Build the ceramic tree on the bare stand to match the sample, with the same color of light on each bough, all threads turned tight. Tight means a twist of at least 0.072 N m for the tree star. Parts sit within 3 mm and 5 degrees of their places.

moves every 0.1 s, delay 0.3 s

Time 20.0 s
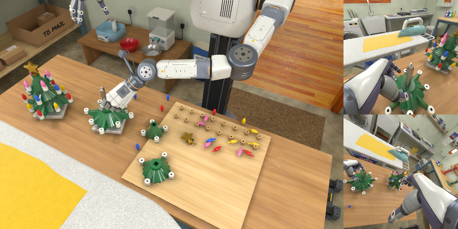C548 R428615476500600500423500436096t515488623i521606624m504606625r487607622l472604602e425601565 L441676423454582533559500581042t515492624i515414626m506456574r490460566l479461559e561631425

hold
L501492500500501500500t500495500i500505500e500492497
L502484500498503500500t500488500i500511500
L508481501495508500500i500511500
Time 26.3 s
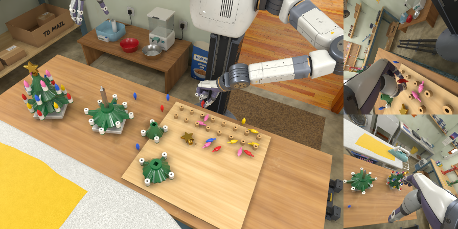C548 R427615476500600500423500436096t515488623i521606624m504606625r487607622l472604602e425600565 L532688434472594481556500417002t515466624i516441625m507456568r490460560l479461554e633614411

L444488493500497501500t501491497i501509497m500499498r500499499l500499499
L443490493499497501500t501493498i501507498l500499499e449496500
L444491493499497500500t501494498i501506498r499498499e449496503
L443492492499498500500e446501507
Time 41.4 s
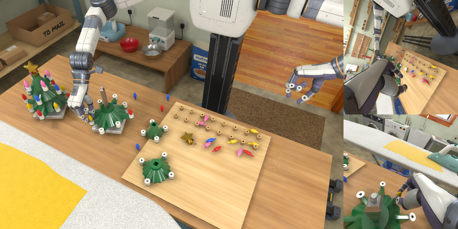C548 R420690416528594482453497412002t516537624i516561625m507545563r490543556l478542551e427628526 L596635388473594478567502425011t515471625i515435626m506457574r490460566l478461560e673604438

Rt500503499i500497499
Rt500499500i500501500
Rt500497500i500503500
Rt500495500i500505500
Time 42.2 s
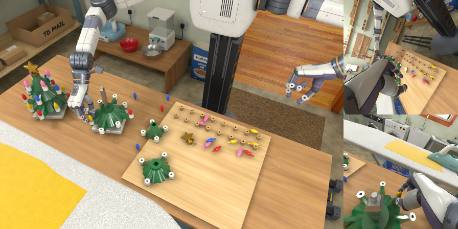C548 R420690416528594482453497412007t516533624i515564625m507545563r490543556l478542551e427628526 L596635388473594478567502425011t515471625i515435626m506457574r490460566l478461560e673604438

R498489501i500501500r500499506l500499504
R496476503m499500502l500500503
R496459505500498500500m499500502r500500504l500500502
R498446508501496500500t500499500m500500502l501499503
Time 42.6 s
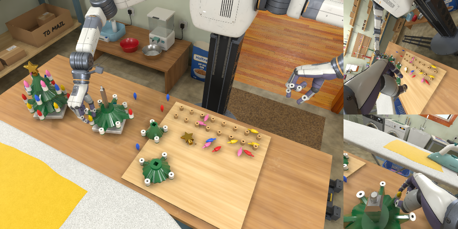C548 R420690416528594482453497412012t515528624i515566626m507544568r490541559l478541554e427628526 L596635388473594478567502425011t515471625i515435626m506457574r490460566l478461560e673604438

R506440510501495499500m500500502r500500502
R514440512501495499500m500500502
R524444513500495499500m500500502
R533448515500495500500m500500502
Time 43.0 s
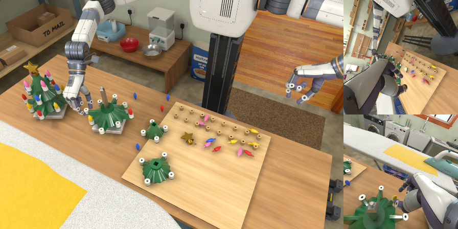C548 R419677417528594483455497411013t515528624i516567625m506544570r490540565l478540558e425622529 L596635388473594478567502425011t515471625i515435626m506457574r490460566l478461560e673604438

R542457516500495500500m500500502
R549465518501495500500
R554478518501495499500m500500501
R558488518501494499500
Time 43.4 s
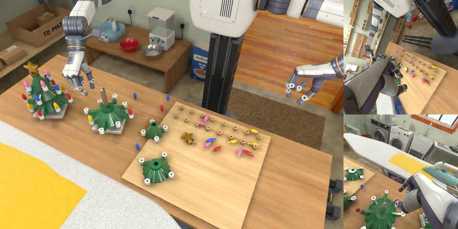C548 R427655423530594485460498408014t515527624i516567625m506544572r490540566l479539559e423615535 L596635388473594478567502425011t515471625i515435626m506457574r490460566l478461560e673604438

R559502518501494499500
R558512517501495499500e499500503
R555524516501495499500 Le499499501
R551531515500495499500
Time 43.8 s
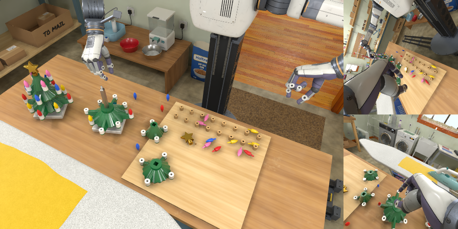C548 R447645430531594487466498406014t515527624i516567625m506544574r490540566l479539559e422611539 L596635388473594478567502425011t515471625i515435626m506457574r490460566l478461560e673604438

R548539514500495499500
R543545512500495499500
R538550510501495500500
R534554509501495500500
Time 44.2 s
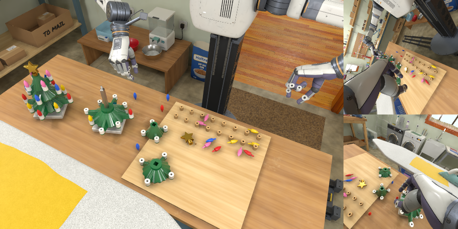C548 R468652436532594490473499404014t515527624i516567625m506544574r490540566l479539559e422613539 L596635388473594478567502425011t515471625i515435626m506457574r490460566l478461560e673604438

R527557508500495500500
R522558506500495499500
R514555504500496499500
R509549502500497500500
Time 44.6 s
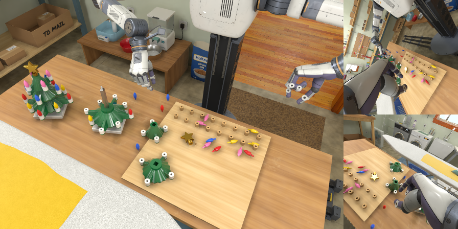C548 R483671440533594493479500402014t515527624i516567625m506544574r490540566l479539559e424621536 L596635388473594478567502425011t515471625i515435626m506457574r490460566l478461560e673604438

R504537501500498500500
R501525501
R500513500
hold
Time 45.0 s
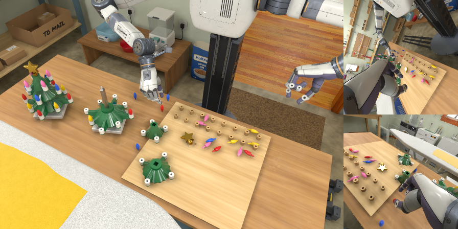C548 R490692442534594495485500401014t515527624i516567625m506544574r490540566l479539559e427632534 L596635388473594478567502425011t515471625i515435626m506457574r490460566l478461560e673604438

hold
hold
R499504501
R499509501500499501500
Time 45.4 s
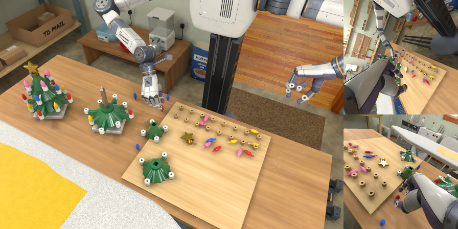C548 R491699442534594495486500401014t515527624i516567625m506544574r490540566l479539559e428635533 L596635388473594478567502425011t515471625i515435626m506457574r490460566l478461560e673604438

R499513501
R500512500
R500508500
hold
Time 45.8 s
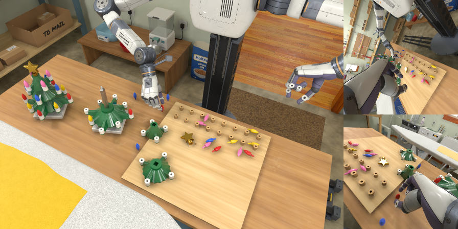C548 R490701442534594495486500401014t515527624i516567625m506544574r490540566l479539559e428636534 L596635388473594478567502425011t515471625i515435626m506457574r490460566l478461560e673604438

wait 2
R501500499t500503500i500496500
hold
Rt500503500i500496500
R501498500t500503500i500496500
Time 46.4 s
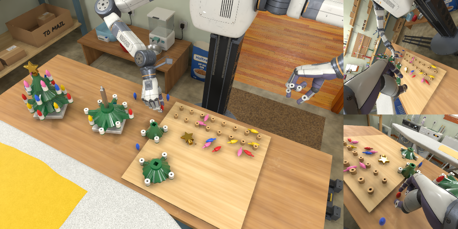C548 R490703442533594495486500401014t515527624i516567625m506544574r490540566l479539559e429637533 L596635388473594478567502425011t515471625i515435626m506457574r490460566l478461560e673604438

R501488501i500496500
R498476501500501500500t500503500
R488463505500505500500t500499500i500499500
R476457509500508500500t500508498i501491497m500500499r500500499l500500499e489472520
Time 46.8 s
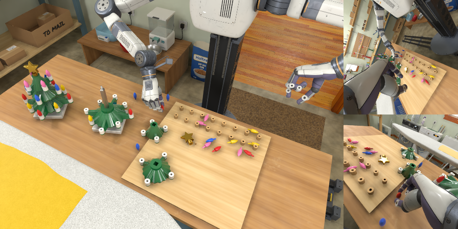C548 R491703442533594495486500401008t516530624i516563625m506544574r490540566l479539559e429638533 L596635388473594478567502425011t515471625i515435626m506457574r490460566l478461560e673604438

R462457511500510500500t499502500i500499500m500500501r499500500l500500501
R452463509500510500500t500508498i501492498m500500499r500500499l500500499
R446471506500510499500t501514495i502486494m500500497r500500497l500500498
R443476501500510499500t500501500i500499500m499500500r500500501l501500500
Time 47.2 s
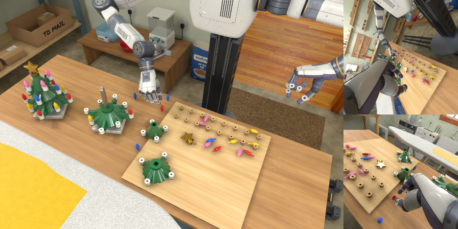C548 R487691444533594493481500402003t516533624i516558625m506544574r490540566l479539559e426631537 L596635388473594478567502425011t515471625i515435626m506457574r490460566l478461560e673604438

R441481497500510500500t500494502i499508502m500500502l500500501
R440484493500510500500m500500502
R440489490500509500500
R439492487500509500500
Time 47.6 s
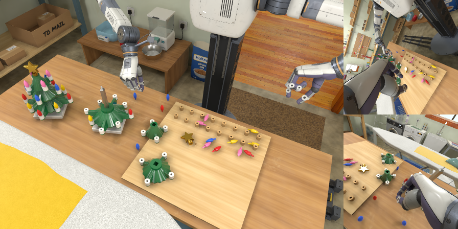C548 R467679446532594489468500405000t515540622i517551623m506544572r490540564l479539558e423621549 L596635388473594478567502425011t515471625i515435626m506457574r490460566l478461560e673603438

R440497484500509501500
R440500481500510501500
R442505479500510500500
R445510478500510500500e499502476
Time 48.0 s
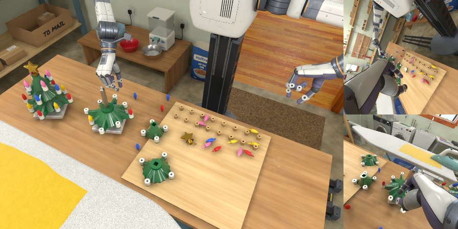C548 R444674443531594485456500410002t515534624i516559625m506544574r490540566l478539559e423617553 L596635388473594478567502425011t515471625i515435626m506457574r490460566l478461560e673603438

R453517479500510501500e500505475
R464522483500509501500
R480523490
R492520496500503501500
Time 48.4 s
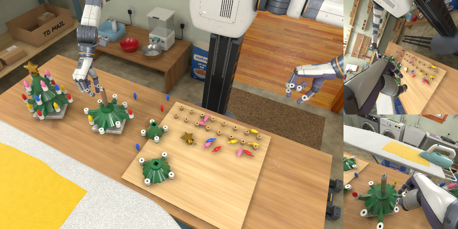C548 R421675435529594481445500416003t515534624i516559625m506544574r490540566l478539559e423618547 L596635388473594478567501425011t515471625i515435626m506457574r490460566l478461560e673604438

R499512499
hold
hold
hold
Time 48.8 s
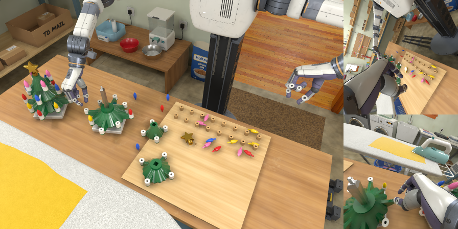C548 R411683430527594479439500421003t515534624i516559625m506544574r490540566l478539559e423621540 L596635388473594478567502425011t515471625i515435626m506457574r490460566l478461560e673604438

R497490503t500493500i499508500
R495478505
R495462509500497500500
R502454511500494499500
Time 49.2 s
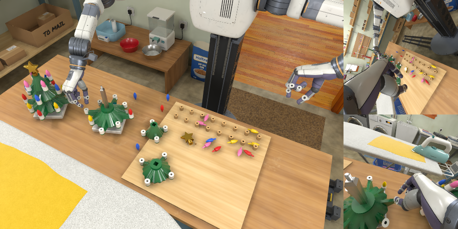C548 R411685430526594479438500421003t515534624i516559625m506544574r490540566l478539559e423621540 L596635388473594478567502425011t515471625i515435626m506457574r490460566l478461560e673604438

R516453513500492499500
R533460512500491500500
R547472511500491500500
R555482509500491500500
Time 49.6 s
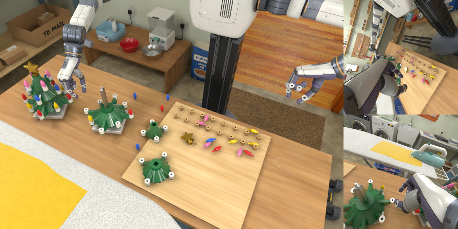C548 R411670434527594480442500419013t515527624i515566625m506544574r490540566l478539559e423617544 L596635388473594478567502425011t515471625i515435626m506457574r490460566l478461560e673604438

R557493508501492499500
R558499506500492499500
R559505506500492499500
R559510505500492500500e500501492
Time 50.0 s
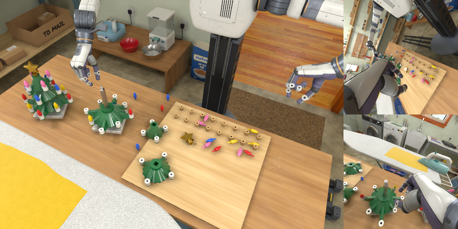C548 R429660438529594483452499412013t515527624i515567625m506544574r490540566l478539559e422614550 L596635388473594478567502425011t515471625i515435626m506457574r490460566l478461560e673604438

R558514504501492500500
R557517503500492500500
R555522503500492499500
R554527503500492499500
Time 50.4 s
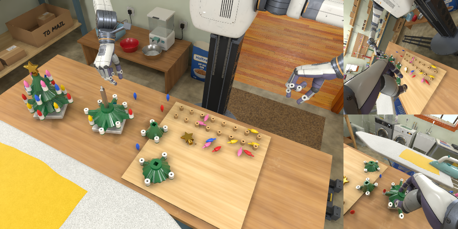C548 R451662440531594486461500408013t515527624i515567625m506544574r490540566l478539559e422614550 L596635388473594478567502425011t515471625i515435626m506457574r490460566l478461560e673604438

R550531503500492499500
R547535502500492500500
R542541502500492500500
R536545501500492500500
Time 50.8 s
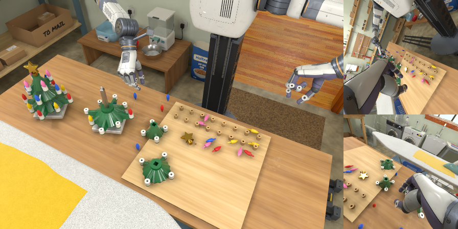C548 R472671441532594490471500404013t515527624i515567625m506544574r490540566l478539559e423618544 L596635388473594478567502425011t515471625i515435626m506457574r490460566l478461560e673604438

R525546501500493500500
R515542500500494500500
R506531500500496500500
R501522500
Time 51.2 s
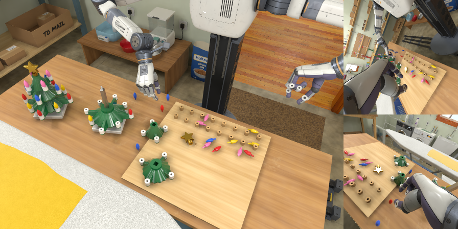C548 R488687442533594493481500402013t515527624i515567625m506544574r490540566l478539559e425628536 L596635388473594478567502425011t515471625i515435626m506457574r490460566l478461560e673604438

R500511500
hold
R500500500
hold
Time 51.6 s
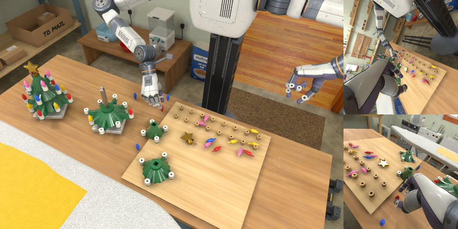C548 R490698442534594495486500401013t515527624i515567625m506544574r490540566l478539559e427634533 L596635388473594478567502425011t515471625i515435626m506457574r490460566l478461560e673604438

hold
R499505500
R499510500
R500513500500499499500
R500512500
R500508500e501501498
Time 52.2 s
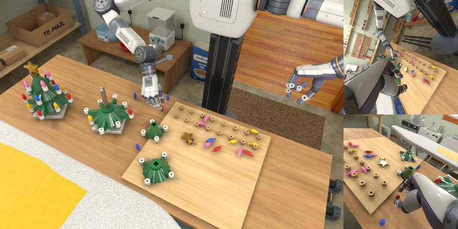C548 R490699442534594495486500401013t515527624i515567625m506544574r490540566l478539559e428635533 L596635388473594478567502425011t515471625i515435626m506457574r490460566l478461560e673604438

Re500499499
hold
hold
hold
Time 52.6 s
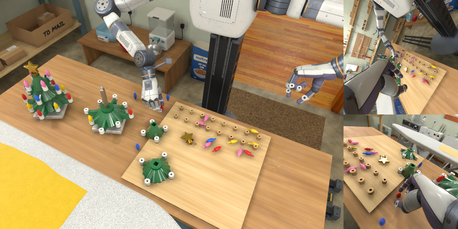C548 R490704442535594496486500401013t515527624i515567625m506544574r490540566l478539559e428637533 L596635388473594478567502425011t515471625i515435626m506457574r490460566l478461560e673604438

Rt500504500i500497500
R501500500
Rt500504500i500497500
Rt499503500i500497500
Rt499503500i500497500
Ri500497500
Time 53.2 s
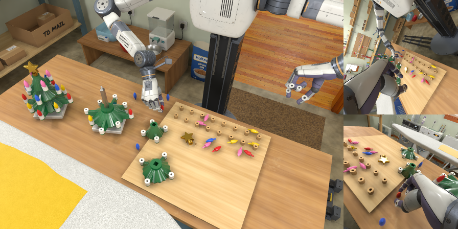C548 R490704442534594495486500401010t515530624i515565625m506544574r490540566l478539559e428636533 L596635388473594478567502425011t515471625i515435626m506457574r490460566l478461560e673603438

Rt501504499i501496499r500500499
Rt502518494i503482494m500500498r500500497l501500498
Rt504530486i506471486m500500497
Rt504531485i506470485m500500497r500500497l501500497
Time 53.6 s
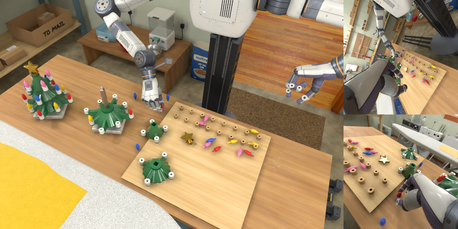C548 R491704442535594495486500401005t515533624i515562625m506544574r490540566l478539559e428636533 L596635388473594478567502425011t515471625i515435626m506457574r490460566l478461560e673603438

Rt503529487i505472487m500500497r500500497
Rt503526489i505474488m500500497r500500497l501500498
R500493500t503523490i505476489m500500497r500500497l501501498
R500482500500501500500t502519493i503481492m500500497r500500497l500500498
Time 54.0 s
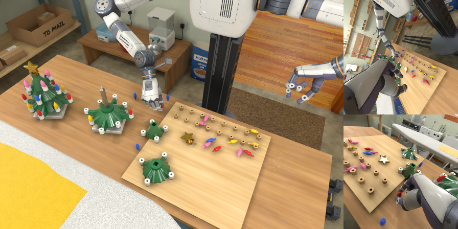C548 R491704442534594495486500401000t515536623i516559625m506544571r490540563l479539557e428637533 L596635388473594478567502425011t515471625i515435626m506457574r490460566l478461560e673603438

R494469502500503500500t502516494i503485494m500500497l500500498
R482460507500507500500t501513496i502487496m500500497r500501497l500500498
R468457510500509500500t501511496i501489496m500500497l500501498
R456459511500510500500t501510497i501490496m500500497
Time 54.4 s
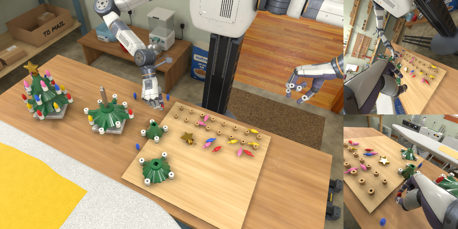C548 R491701442535594495486500401001t515536623i516559625m506544568r490540560l479540554e428635533 L596635388473594478567502425011t515471625i515435626m506457574r490460566l478461560e673603438

R449466508500510500500t501509497i501491497m500501498r499501499l500501499
R445473504500510500500t502510497i502489497l500501499
R442479499500510500500t502515495i502486495r500501499
R440482495500510500500i503484494r500502499l500501499
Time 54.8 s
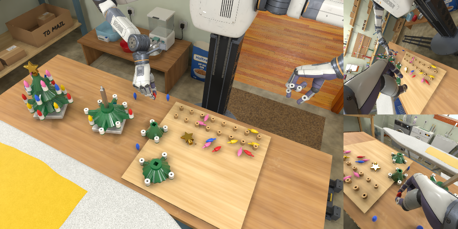C548 R480685445534594491476500403002t515535624i516560625m507544564r490541557l479540552e424626542 L596635388473594478567502425011t515471625i515435626m506457574r490460566l478461560e673603438

R439487492500510500500
R438490488500509500500i502486495
R439495485500509500500t501514496e499494495
R439498482500509501500i502487496
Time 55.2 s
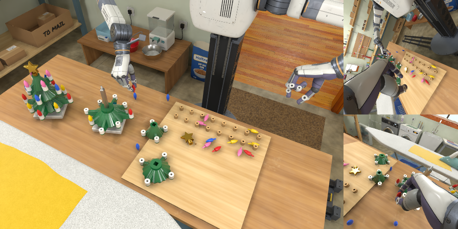C548 R459676446532594487463500407002t515535624i516559625m507545563r490542556l478541551e423619552 L596635388473594478567502425011t515471625i515435626m506457574r490460566l478461560e673603438

R442503480500510501500t501513496
R443507478500510500500t501512496i502488496
R449513479500510500500t501509497i501490496
R458520481500509500500t501507498i501492497
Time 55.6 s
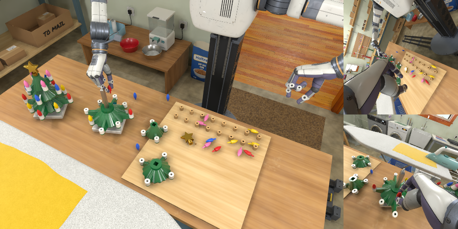C548 R435674440531594483452500412002t515535624i516559625m507545563r490543556l478542551e423616552 L596635388473594478567502425011t515471625i515435626m506457574r490460566l478461560e673603438

R472523487500507501500t501505498i501494498
R486522493500505501500t501508498i501492498l501500501
R496516498t501510497i502490497
Rt501513496i502487496
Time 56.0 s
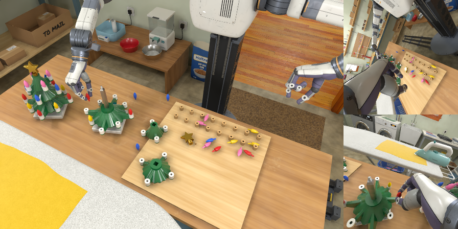C548 R415678432529594480441500419003t515535624i516560625m507545563r490543556l478542551e423619543 L596635388473594478567501425011t515471625i515435626m506457574r490460566l478461560e673603438

Rt501512496i502488496
Rt501511496
Rt501510497i502490497
R500501500t500509497i501491497
